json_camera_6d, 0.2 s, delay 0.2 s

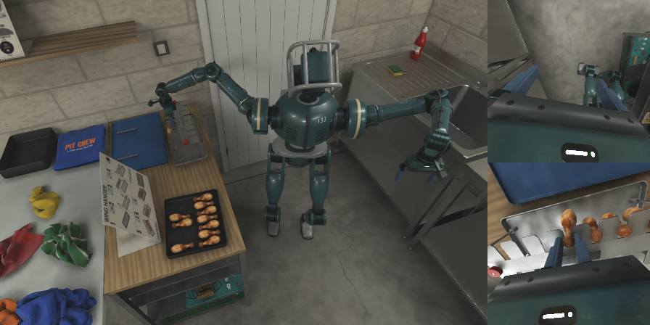R -416 -238 1637, 5 68 73, -31 -68 66, 23. L 667 69 1111, 6 68 73, -99 -4 12, 110. Base. Camera 1998, -6 -68 -73
{"right": {"position": [-0.416, -0.238, 1.637], "rotation": [-0.948, 0.264, -0.175, -0.313, -0.683, 0.660], "gripper": 0.023}, "left": {"position": [0.667, 0.069, 1.111], "rotation": [-0.109, 0.735, -0.670, -0.992, -0.042, 0.116], "gripper": 0.110}, "base": [0.000, 0.000, 0.000]}

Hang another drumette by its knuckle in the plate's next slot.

{"right": {"position": [-0.410, -0.236, 1.642], "rotation": [-0.948, 0.266, -0.173, -0.312, -0.683, 0.660], "gripper": 0.022}, "left": {"position": [0.667, 0.069, 1.111], "rotation": [-0.109, 0.735, -0.670, -0.992, -0.042, 0.115], "gripper": 0.110}, "base": [0.000, 0.000, 0.000]}
